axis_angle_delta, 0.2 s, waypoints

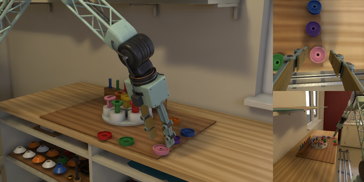R 325 -871 950, 34 -5 -94, -17 -99 -1, 72. Base. Camera -573 -1493 1423, 75 61 -27, 63 -78 0

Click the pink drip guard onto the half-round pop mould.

position: 0.1 0.1 0.0; rotation: -0.87 0.38 -0.31 0.6
base: 0.0 0.0 0.0
